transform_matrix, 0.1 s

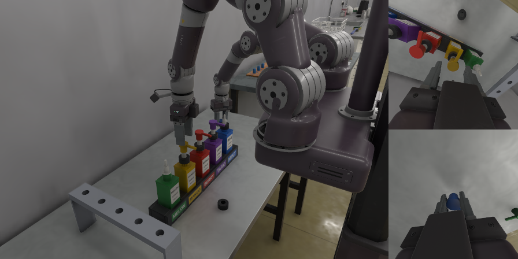R 527 -381 64, 1 0 -100, -60 -80 -1, 31. L 399 97 248, 0 1 -100, -24 97 1, 56. Base. Camera -80 731 688, 50 -73 -46, -83 -56 -3
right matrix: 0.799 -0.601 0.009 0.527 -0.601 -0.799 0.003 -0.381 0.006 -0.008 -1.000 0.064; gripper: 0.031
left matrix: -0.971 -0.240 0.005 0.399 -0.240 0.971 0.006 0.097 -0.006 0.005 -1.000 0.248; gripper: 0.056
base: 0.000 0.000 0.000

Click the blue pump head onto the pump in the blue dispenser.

right matrix: 0.818 -0.576 -0.001 0.517 -0.576 -0.818 0.004 -0.366 -0.003 -0.002 -1.000 0.114; gripper: 0.021
left matrix: -0.928 -0.373 0.001 0.374 -0.373 0.928 0.009 0.094 -0.005 0.008 -1.000 0.269
